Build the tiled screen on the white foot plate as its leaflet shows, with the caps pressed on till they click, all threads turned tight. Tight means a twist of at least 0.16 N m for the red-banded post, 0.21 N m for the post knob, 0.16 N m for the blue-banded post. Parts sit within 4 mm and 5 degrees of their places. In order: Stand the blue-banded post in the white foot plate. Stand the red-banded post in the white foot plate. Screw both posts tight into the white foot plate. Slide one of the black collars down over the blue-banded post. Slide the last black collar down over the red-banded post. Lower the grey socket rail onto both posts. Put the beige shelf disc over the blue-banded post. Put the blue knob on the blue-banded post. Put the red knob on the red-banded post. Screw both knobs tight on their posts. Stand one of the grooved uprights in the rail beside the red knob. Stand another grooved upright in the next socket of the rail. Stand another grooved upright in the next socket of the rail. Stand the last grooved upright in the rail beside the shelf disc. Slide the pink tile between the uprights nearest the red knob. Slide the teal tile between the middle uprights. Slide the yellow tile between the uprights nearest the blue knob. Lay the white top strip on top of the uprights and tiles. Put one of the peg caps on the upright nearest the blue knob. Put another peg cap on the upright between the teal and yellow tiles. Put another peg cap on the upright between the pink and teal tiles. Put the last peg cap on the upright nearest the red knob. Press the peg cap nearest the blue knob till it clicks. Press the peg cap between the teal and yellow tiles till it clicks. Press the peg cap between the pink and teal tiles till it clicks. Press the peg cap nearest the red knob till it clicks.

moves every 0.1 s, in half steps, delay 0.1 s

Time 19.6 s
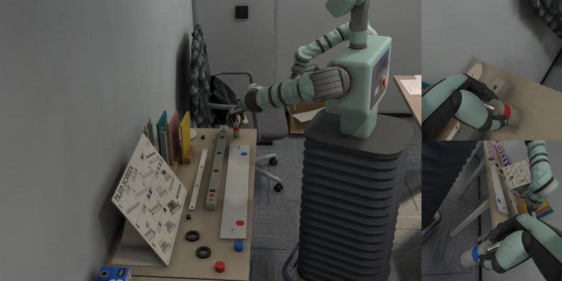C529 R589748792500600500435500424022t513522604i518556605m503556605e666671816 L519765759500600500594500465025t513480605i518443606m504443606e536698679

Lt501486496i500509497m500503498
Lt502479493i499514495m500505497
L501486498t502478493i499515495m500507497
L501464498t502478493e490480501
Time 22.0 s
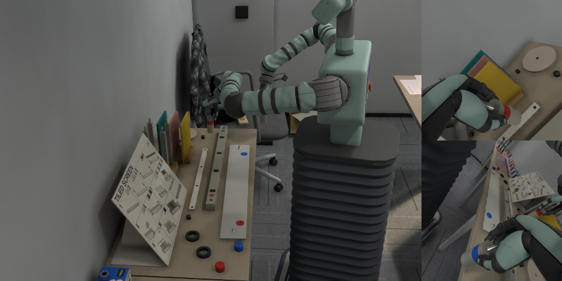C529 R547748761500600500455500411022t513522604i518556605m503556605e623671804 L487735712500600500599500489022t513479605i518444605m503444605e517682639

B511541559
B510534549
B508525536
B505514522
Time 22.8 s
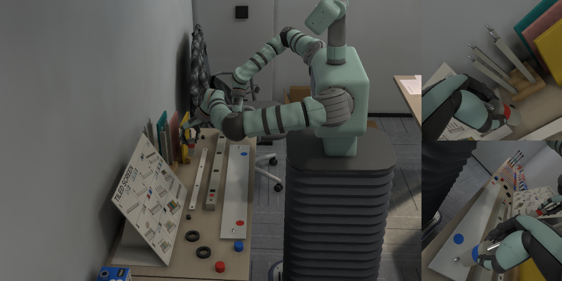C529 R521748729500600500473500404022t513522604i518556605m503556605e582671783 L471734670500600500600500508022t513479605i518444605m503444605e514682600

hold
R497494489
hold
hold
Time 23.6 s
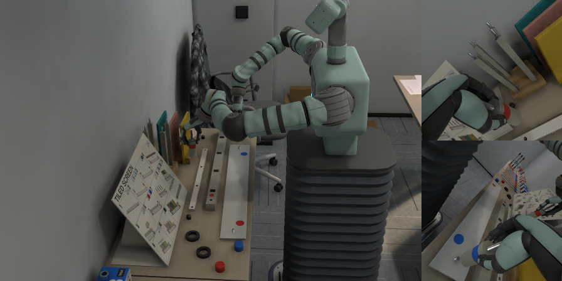C529 R521746730500600500477500403022t513522604i518556605m503556605e581670783 L473735668500600500599500510022t513479605i518444605m503444605e514682598

R502454492500470500500 L538512411500488500500
R501470494500466500500 L542514406500486500500
R503492495500466500500 L543514407498486499500
R503516495500466500500 L542514409498486499500
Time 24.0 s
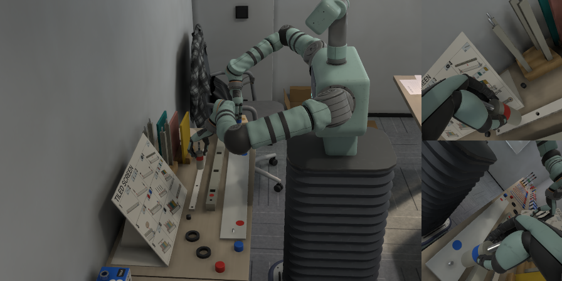C529 R521739729500600500500500400022t513522604i517556605m503556605e579668783 L481738649499600500598501519022t513479605i518444605m503444605e515684581

R502534497500468500500 L543514407498486499500
R502552497502474501500 L542512406498486499500
R502560497502482501500 L543512404501486498500
R502554497 L543514404499486497500e535490425
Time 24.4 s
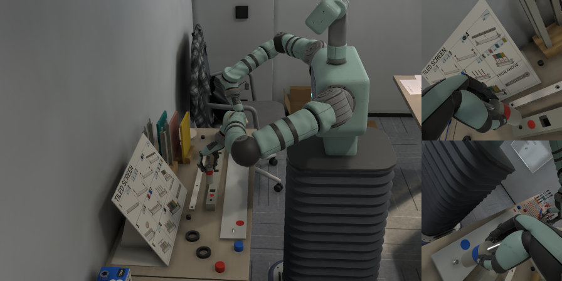C529 R521749728500600500523500403022t513522604i517556605m503556605e574676780 L490741629499600500596501529022t513479605i518444605m503444605e520685564

R504540498502494501500 L544514405498486499500e538488432
R504520498502478501500t500519494 L544514405498486499500e543488430
R504502498500456500500 L543514407498486499500
R503496499500428500500e447508472 L541514408500486500500
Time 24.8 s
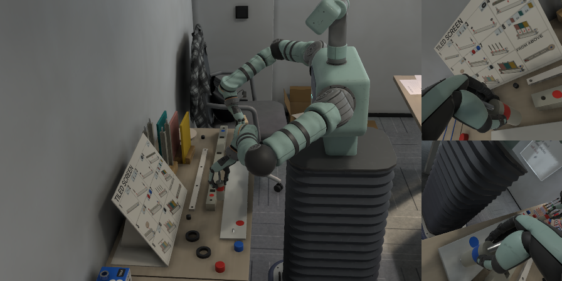C529 R521756728500600500537500407022t513521604i517556605m503556605e570682778 L499745608500600500592500539022t513479605i518444605m503444605e529682547

R500496500502408501500 L540516409500486500500
R500494500502400501500 L535522420498488499500
R500494500502398501500 L530528436498490499500
R502496501502398501500 L519534462
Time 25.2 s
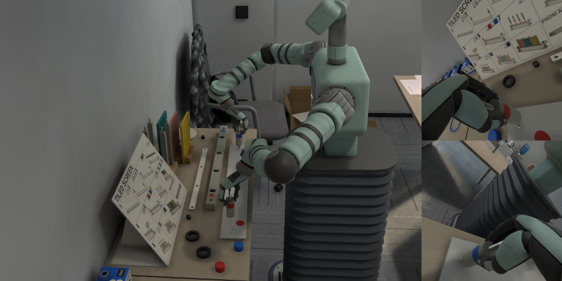C529 R521756728500600499588500452022t512521604i517555605m503556605e559684771 L507750590500600500588500548022t513479605i518444605m503444605e541680534

R502496501502402501500 L508536486500498500500
R500496500502420501500 L504520498
R502496501501442498500
R502496501501470498500
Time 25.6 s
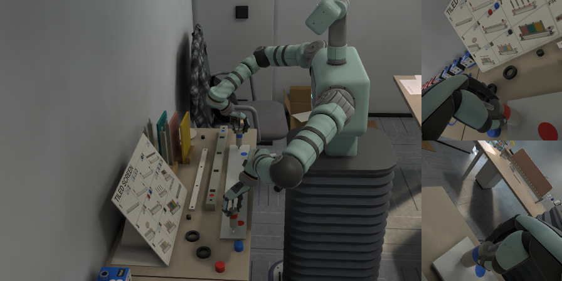C529 R521756728500600499599500517022t512521604i517555605m503556605e550685764 L508757586500600500587500549022t513479605i518444605m503444605e545682531

hold
hold
L502498501
hold
Rt503520494
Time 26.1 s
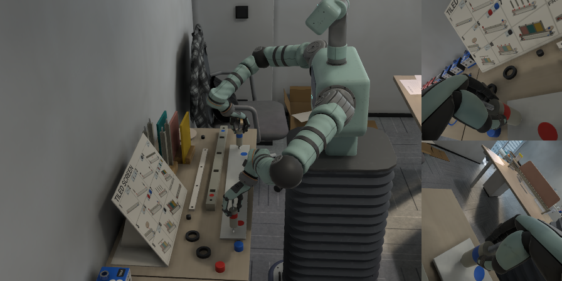C529 R521756728501600500597500525022t512521604i517555605m503556605e549685763 L508757586500600500587500549022t513479605i518444605m503444605e545682531

hold
R502496501
hold
hold
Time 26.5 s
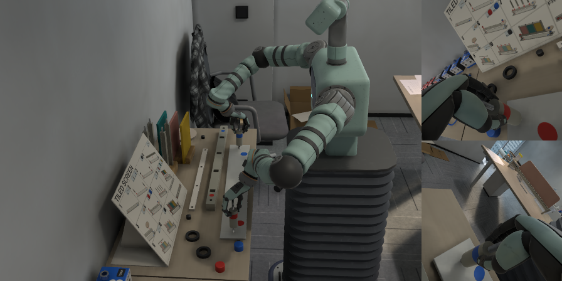C529 R521756729501600500597500525022t513521604i517555605m503556605e549685763 L508757586500600500587500549022t513479605i518444605m503444605e545682531

L503498502
Le517526496
L502496501e537552490
Le548564490
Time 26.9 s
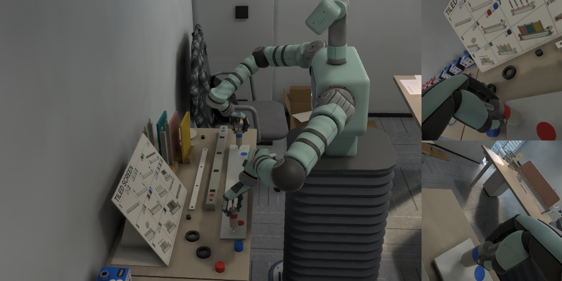C529 R521756729501600500597500525022t513521604i517555605m503556605e549685763 L508757587500600500587500549022t513479605i518444605m503444605e546685531

Le554572496
Le556576504
Le560582513
Le564586523
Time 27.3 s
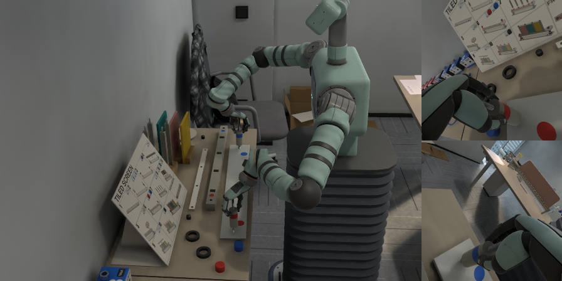C529 R521756728500600500597500525022t513521604i517555605m503556605e549685763 L508757587500600500587500549022t513479605i518444605m503444605e558700530

Le566586534
L502496501e565586547
Le565584559
Le561580568
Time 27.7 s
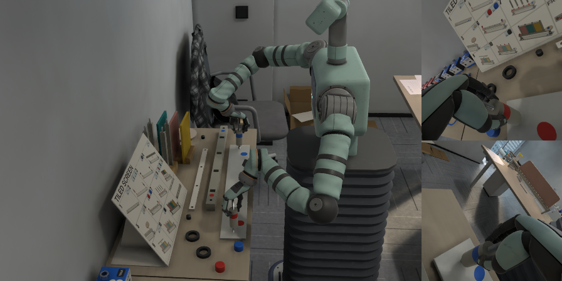C529 R521756729500600500597500525022t513521604i517555605m503556605e549685763 L508757587501600500587499549022t513479605i518444605m503444605e573719537

L502498501e538552552
Rt501520494 Le512518522
hold
hold
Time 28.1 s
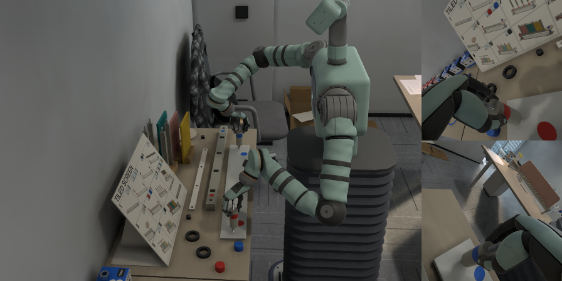C529 R521756729500600500597500525022t512521604i517555605m503556605e549685763 L509757586500600500587500549022t513479605i518444605m503444605e582730547

hold
R504504500 L500502500
R505510503 L498510499
R503512502 L499512497
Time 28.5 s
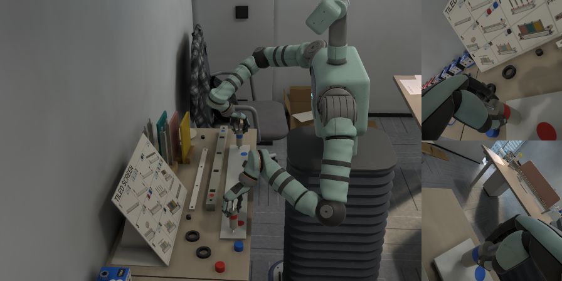C529 R521757729501600500597499525022t512521604i517555605m503556605e549686763 L508758586500600500587500549022t513479605i518444605m503444605e582730547

R503510499499498502500 L501512498
R501510498 L501512498
R503510499 L502510501
R503504499 L502504501
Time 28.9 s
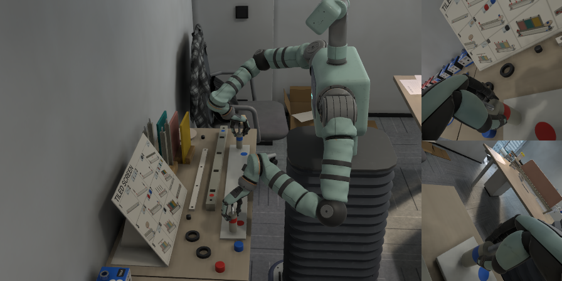C529 R521761729500600499597500525022t512521604i517555605m503555604e550688762 L508761586500600500587500549022t513479605i518444605m503444605e582729546

hold
hold
R504502500500522500500 L502498501500520500500
R504502500500546500500 L502498501500546500500
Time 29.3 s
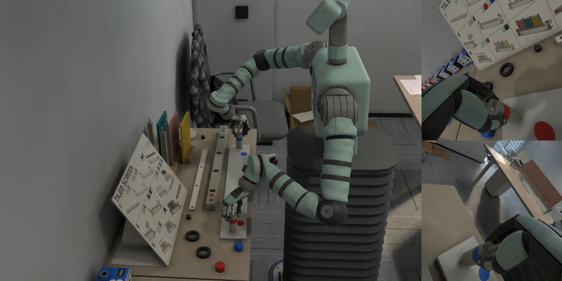C529 R521761729500600499597501523022t512521604i517555605m503555604e550688762 L508762586500600500588500547022t512479605i518444605m503444605e582729546

R506502499501570498500 L502498501500570500500
R506502499501590498500 L502498501500590500500
R506502499500598500500 L503500502501598498500
R503502499500600500500 L503500502501600498500e462380439
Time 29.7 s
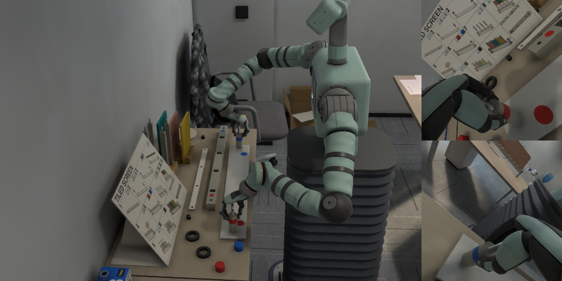C529 R521761729500600500594500466022t511520604i517554604m503555604e554688766 L508762586500600499600500491022t513479605i518445605m503445605e580713530

R503502499498602499500 L503500502501602498500
R503502499497600501500t504521494i500488496e560490539 L504500500503600499500
R503502499497592501500 L503500499503590499500
R502502501500584500500 L499498497500580500500
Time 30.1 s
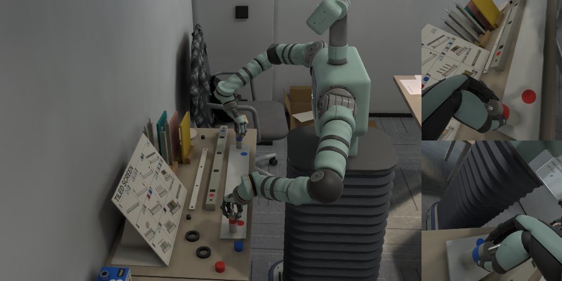C529 R522761728500600500545500411022t511520604i517554604m503555604e566687774 L509762586500600499566499425021t512479604i518445605m503444605e569688521

R502502501500586500500 L499498497500582500500
R502502501500594500500 L501500498501594498500i499516495m501507498
R500502500498592499500 L502498501501594498500
R500504500499586502500 L502498501501588498500
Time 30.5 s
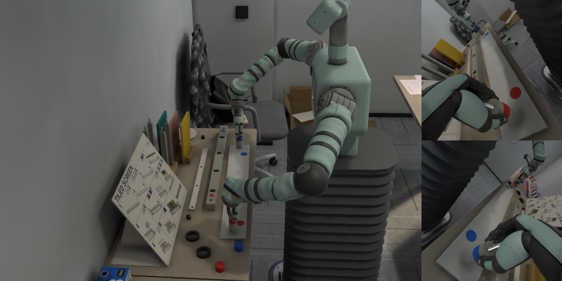C529 R522761728500600501480501402022t512521604i517555605m503556604e578682781 L508762586500600499506499400021t514478604i518444606m503444605e560684523

R501504503500582500500 L502498501501582498500
R502502501497574501500 L502498501500576500500
R504502498497570501500e545536504 L502498501500570500500
R504504498498572499500 L502498501498570499500
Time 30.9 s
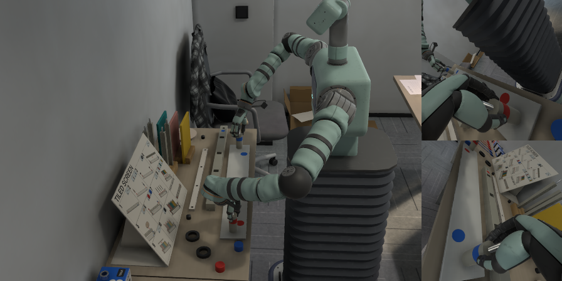C529 R521761727500600501428501430022t512521604i517555605m503556604e583677783 L508762586500600501447500415021t514478604i519444606m503444605e550690530

R502504501500584500500e557588488 L502498501497582501500
R502504501501596503500 L502498501499594502500
R501504503501602503500 L500498500500598500500
R501502503500602500500 L500498500498598499500
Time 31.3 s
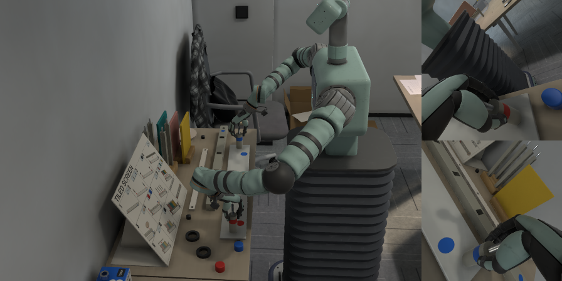C529 R521761727501600500402501479022t511521604i517555605m503556604e595694781 L508762586500600501410500456021t514478605i519445606m503445605e540692539

R501504503500602500500 L500498500497598501500e461496540
R501504503502596501500 L500498500499594502500
R503502502502578501500 L502498501499576502500
R503502502502554501500e491562438 L502498501498552499500
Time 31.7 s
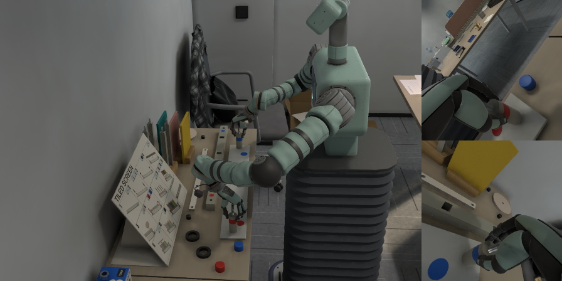C529 R520761728500600499419500558022t513521604i517555605m503555604e595718767 L508762586500600501407500536021t514478604i519445606m503444605e532692547

R503502502503528499500 L502498501498526499500
L502498501
R503502502500502500500
hold
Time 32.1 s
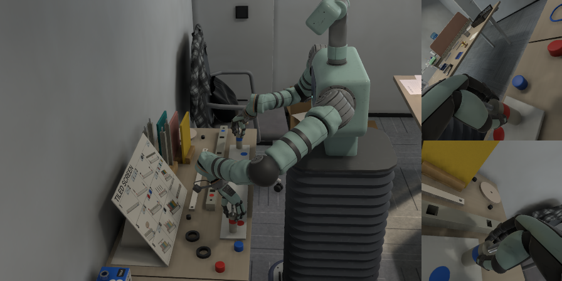C529 R520761728500600500431500572022t513521604i517555605m503555604e594727759 L508762586500600500415500552021t514478604i519445606m503444605e531692549

R504504500t501515496i499491497m501496499 Lt501485496i498511496m501505498
Rt500504499i500497499m500499500 Lt500496499i499503499m500502499
Rt500499500i500501500m500501500 Lt500501500i500499500m500499500
Rt500498500i500501500m500501500 Lt500501500i501499500m500499500
R502502501t500498500i500501500m500502500 Lt500501500i501499500m500498500
Rt500498500i500502500m500502500 Lt500502500i500498500m500497500
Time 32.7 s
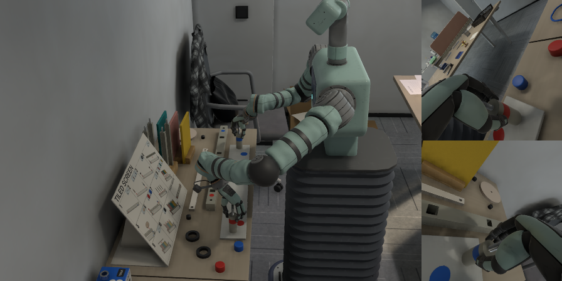C529 R520761728500600500431500572025t513519605i518557605m503557604e594727759 L508762586500600500414500552025t514480605i518442606m503443605e531692549

Rt500494500i500506500m500506500 Lt500506500i500493500m500494500
Rt500492500i500509501m500508501 Lt500509500i499489500m500491500
Rt500494500m500507501 Lt499507500i499492500
Ri500504500 Li499497500
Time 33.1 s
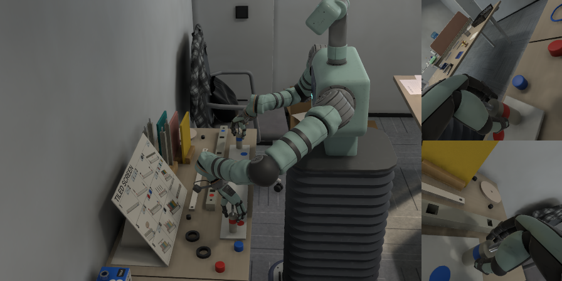C529 R520762728500600500431500572036t513514605i518563605m503563605e594727759 L508762586500600500414500552036t513485605i519436606m503437605e531692549

Rm500502500 Lt500501500
hold
R503498499500496500500t499500500 L503498499500496500500
R503498499500476500500 L503498499500478500500
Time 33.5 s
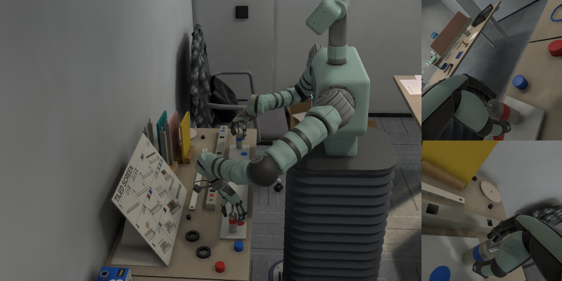C529 R520762728500600500431500572043t513511604i518567605m503567605e594727759 L508762586500600500414500551044t513489605i518433606m503433605e531692549

R501496498500454500500 L503498499502454501500
R503496499500428500500 L503498499500428500500
R503496499500410500500e508390582 L503498499500410500500
R504494498497402501500 L502496501499402502500
